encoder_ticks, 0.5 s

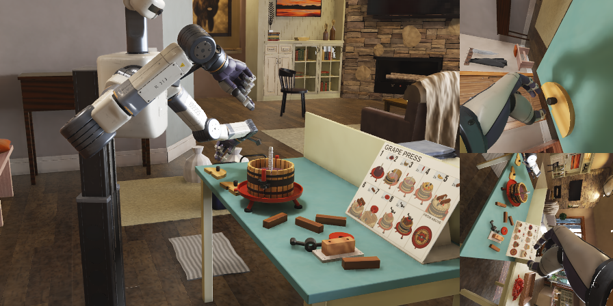R joints -22 77 59 111 120 -81 -83, 428 -420 527, 67 1 -74, 2 100 3, 16, tips 15 25 124, 16 69 125, 7 44 74, -10 40 66, -22 39 59. L joints 33 24 56 48 -64 -94 49, 282 685 78, -52 -28 -81, 47 -88 0, 36, tips 15 -21 125, 24 -73 125, 6 -72 125, -10 -40 66, -21 -39 59. Torso joints 818. Base. Camera 432 -1639 714, -4 97 -25, 100 4 0
1799,2925,2720,3307,3414,1130,1103,16,15,25,124,16,69,125,7,44,74,-10,40,66,-22,39,59,2420,2319,2687,2598,1319,977,2605,36,15,-21,125,24,-73,125,6,-72,125,-10,-40,66,-21,-39,59,818,0,0,2048

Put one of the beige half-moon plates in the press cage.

1799,2926,2720,3308,3414,1131,1104,16,15,25,124,15,69,125,6,43,74,-10,41,66,-21,39,59,2412,2325,2693,2553,1326,1004,2642,36,15,-22,125,24,-72,125,6,-72,125,-10,-40,66,-21,-39,59,818,0,0,2048
